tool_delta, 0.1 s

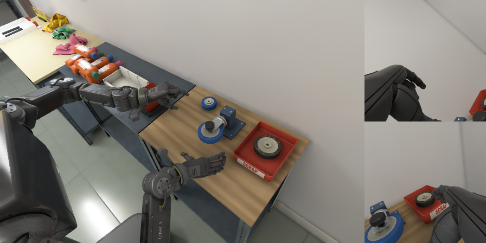R -21 603 375, 17 54 82, 99 -7 -16, 81, tips 13 -29 91, 18 107 92, 3 108 93, -10 108 90, -25 103 72. L -83 509 540, 76 65 6, -64 76 -5, 41, tips 13 -3 104, 12 -76 105, 5 -37 63, -8 -34 55, -18 -33 50. Base. Camera 741, -11 75 65, 99 15 0

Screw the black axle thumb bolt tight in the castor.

R499500500500500500499t500499500i500500499m500500500r500500500l500500500 L500499501500500500499t500500500i500500500m500500500r500500499l500500500 B500500500
